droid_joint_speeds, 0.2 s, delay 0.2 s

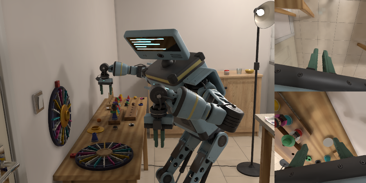R joints 130 108 -91 83 -94 99 -66, 256 -732 164, 0 1 -100, 65 -76 -1, 70. L joints 90 72 -40 103 86 -113 76, 457 463 214, 0 0 -100, -77 64 -1, 13. Torso joints 372. Base. Camera 979 1383 678, -42 -88 -23, -90 44 -5

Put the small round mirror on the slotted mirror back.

[0.07, -0.07, -0.64, -0.51, 0.14, -0.57, -0.37, 0.36, -0.12, -0.03, 0.11, 0.00, -0.04, -0.02, -0.01, 0.88, 0.009, 0.000, 0.000, 0.00]
